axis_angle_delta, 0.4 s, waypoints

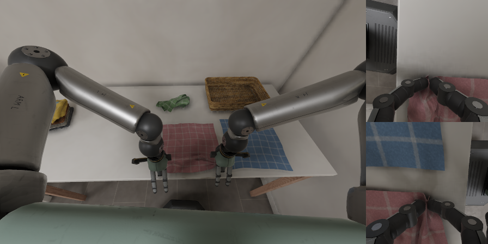R 351 -153 17, 3 1 -100, -100 -8 -3, 0, tips 0 -11 143, 23 87 140, 0 7 144, -23 87 140. L 322 112 17, 2 0 -100, 99 12 2, 0, tips 0 11 144, 23 -96 134, 0 -5 144, -23 -97 134. Base. Camera 130 3 613, 61 3 -79, 4 -100 0

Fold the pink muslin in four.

right position: 0.6 0.0 4.0; rotation: -0.02 0.63 0.77 3.0; gripper: 0.0; thumb: 0.0 0.7 -0.3; index: 0.0 -0.7 0.4; middle: 0.0 -1.0 -0.4; ring: 0.0 -0.7 0.4
left position: 0.5 0.1 3.9; rotation: -0.02 1.00 -0.04 0.7; gripper: 0.0; thumb: 0.0 -0.7 -0.3; index: 0.0 0.8 0.6; middle: 0.0 1.1 -0.5; ring: 0.0 1.0 0.7
base: 0.0 0.0 0.0
